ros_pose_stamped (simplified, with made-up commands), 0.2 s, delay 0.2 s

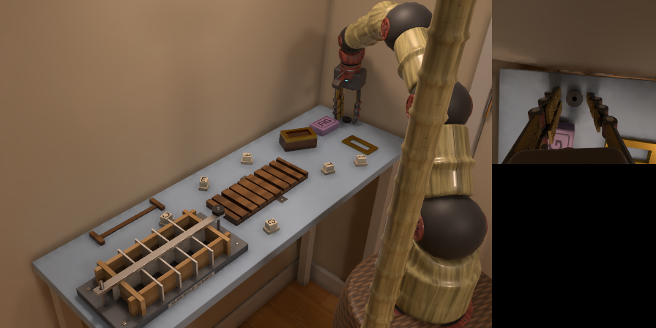R 746 -306 27, 7 -14 -99, -88 -47 0, 44. Camera -440 662 834, 74 -37 -56, -44 -90 2
pose: {position: {x: 0.7462, y: -0.3064, z: 0.0275}, orientation: {x: 0.855, y: -0.513, z: 0.067, w: 0.040}}
gripper: {position: 0.0442}

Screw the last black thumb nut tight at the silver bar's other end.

pose: {position: {x: 0.7459, y: -0.3068, z: 0.0270}, orientation: {x: 0.855, y: -0.513, z: 0.067, w: 0.039}}
gripper: {position: 0.0042}
